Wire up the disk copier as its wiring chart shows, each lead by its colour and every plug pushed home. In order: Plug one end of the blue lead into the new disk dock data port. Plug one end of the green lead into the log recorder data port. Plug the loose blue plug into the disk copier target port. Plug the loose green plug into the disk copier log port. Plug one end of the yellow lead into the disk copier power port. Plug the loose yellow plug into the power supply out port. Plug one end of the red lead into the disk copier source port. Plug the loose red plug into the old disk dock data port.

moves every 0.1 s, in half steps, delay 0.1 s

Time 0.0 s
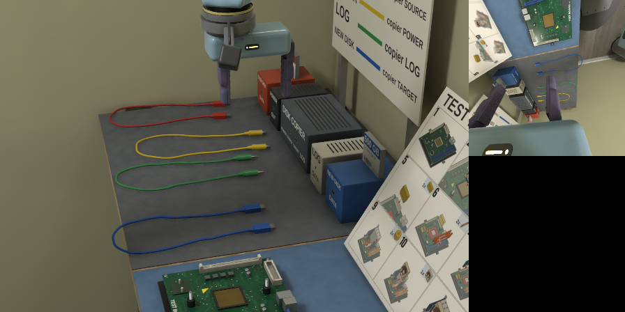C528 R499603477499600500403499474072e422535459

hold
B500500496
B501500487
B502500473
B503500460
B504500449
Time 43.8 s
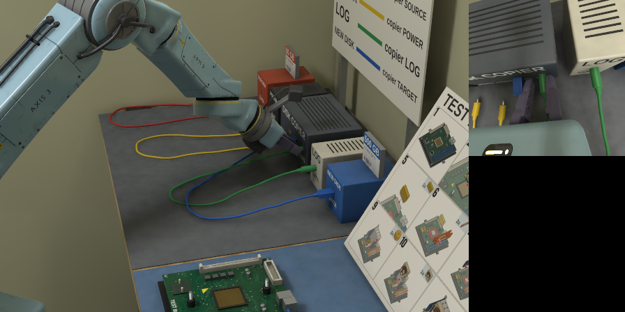C528 R528669566573565523531500405020e454581507

R482460496500502500505
R464454515500508500500
R447464538500512500500
R434484560500516500500
R431502567500518498500
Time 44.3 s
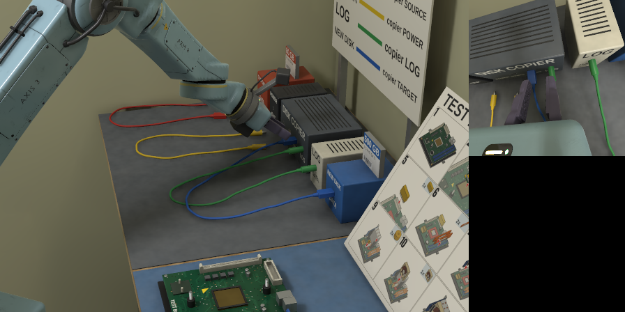C528 R521661569574565520526500403025e447575509

R437524564500518500500e475530558
R448534554500518500500e483538554
R463534539500514500500e487534544
R474528525500508500500e491526531
R490514508500504498500
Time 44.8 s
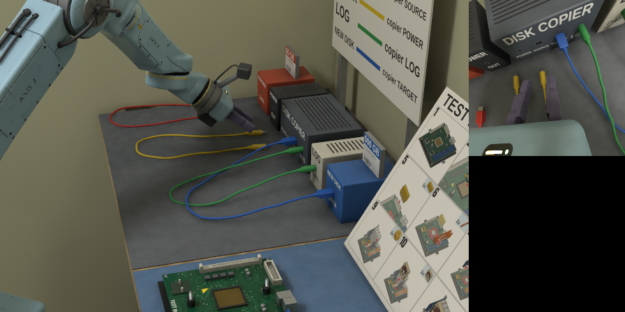C528 R505667585576564507509500400025e440583524

hold
R500500500500500500500
hold
hold
hold
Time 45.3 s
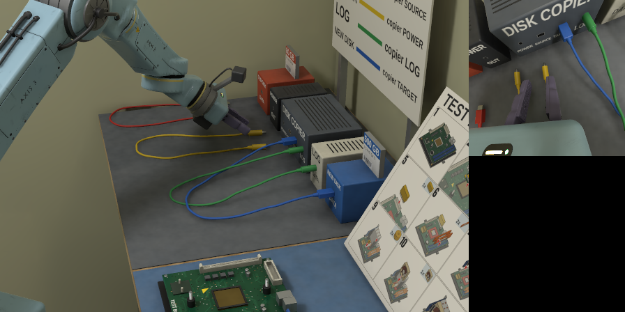C528 R504668585577564507508500400025e439584525

hold
R516512499
R531526500
R533534499
R522534501500498500500
R512532501
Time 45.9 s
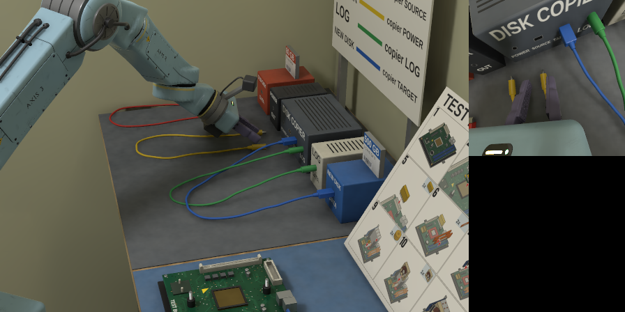C528 R510674585577564507508500400025e442588526

R506528499
R500514500
hold
hold
R500500500500500500475
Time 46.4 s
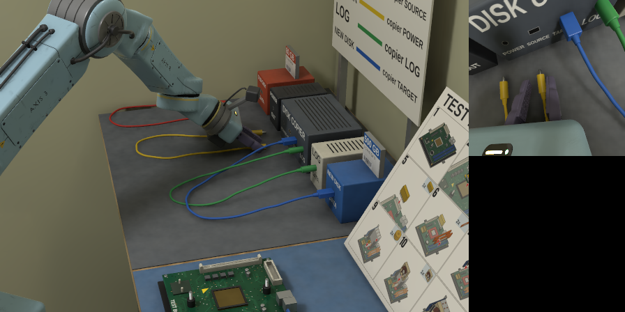C528 R511678585576564507509500400025e444592527

hold
hold
hold
hold
hold
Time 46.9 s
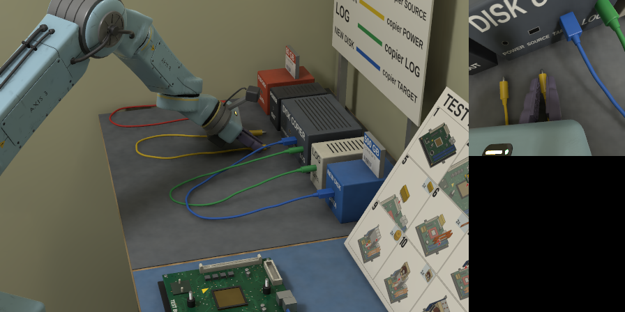C528 R511678585576564507509500400010e444592527

hold
hold
R502484502
R501466504
R502460511500494500500
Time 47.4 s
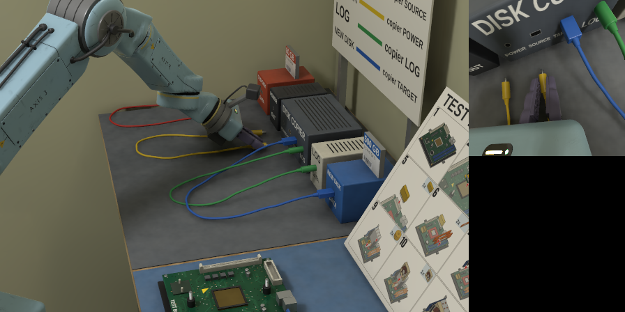C528 R511676586576564507509500400010e444591527

R504468519500486502500
R510476529500480502500
R516484532500476500500
R519494526500484500500
R519500516500494500500
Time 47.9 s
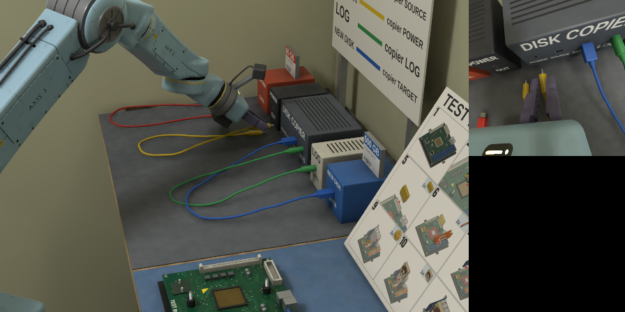C528 R514669593574565519525500403010e445589524

R513500507
hold
R500500500
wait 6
R502500500
R507500504500498500500
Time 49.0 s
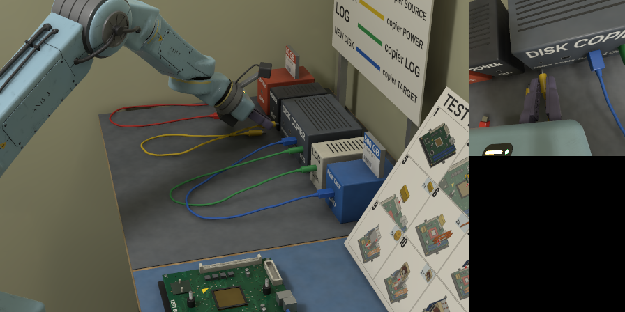C528 R516669593574565519525500403010e446590524

R509500504500496498500
R510500502
R508498502
R510500502
R510500502
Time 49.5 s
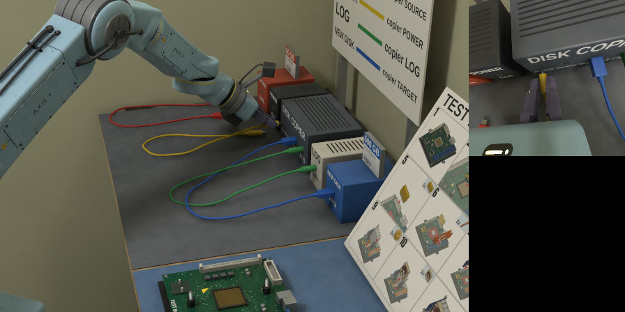C528 R518669594574564520527500404010e448591524

R510500502
R512500502e513508495
R516500503e515510495
R520502502e511510498
R522502503
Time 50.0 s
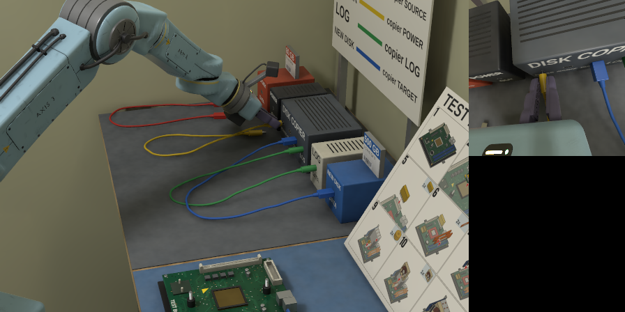C528 R519669595574565520527500404010e449592524

R526502503
R528502504
R528504504
R502502500500500500500
R502502500500500498500
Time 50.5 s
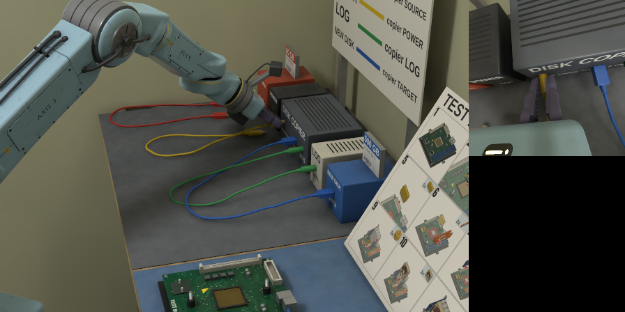C528 R521669595573565520527500404010e450594524

hold
hold
hold
hold
R500500498
R498500498
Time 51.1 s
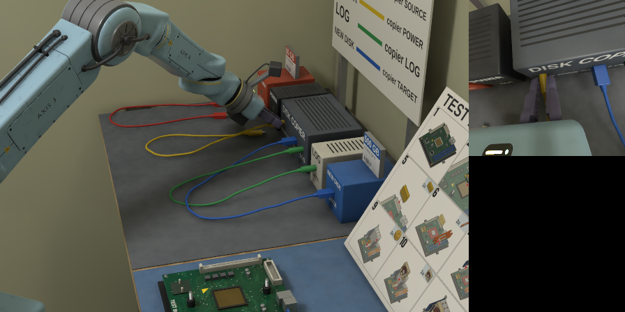C528 R521669595574564521527500404010e450593524

hold
R496500497
hold
hold
R500500500500500500500
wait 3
R500500500500500500510
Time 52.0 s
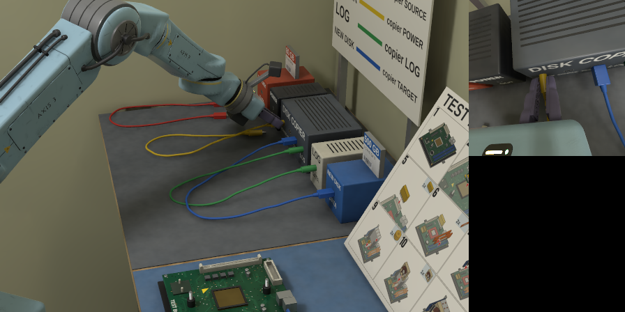C528 R521669595574564521527500404010e450593524

hold
hold
hold
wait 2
R493482496
R481466492500502500504
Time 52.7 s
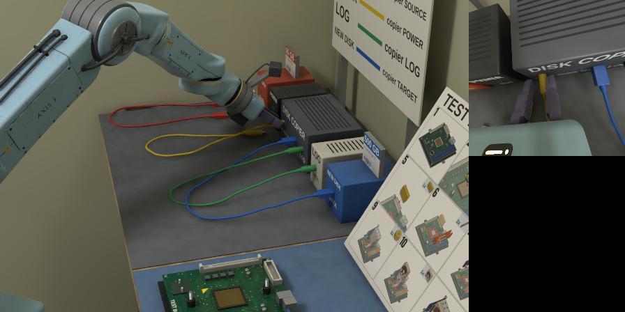C528 R521669595574564521527500404020e449592523

R461468502500510500500
R445488517500516500500
R439510528500520500500
R440522530500520500500
R456526525500516500500
